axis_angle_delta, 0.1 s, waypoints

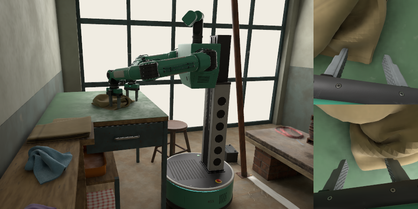R 506 -149 825, -1 0 -100, 81 -58 -1, 68. L 639 55 831, 0 -1 -100, -68 73 -1, 64. Base. Camera 642 1588 1225, -18 -95 -25, -98 18 1

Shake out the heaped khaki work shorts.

right position: 0.0 0.1 -1.4
left position: 0.0 0.0 -1.3
base: 0.0 0.0 0.0
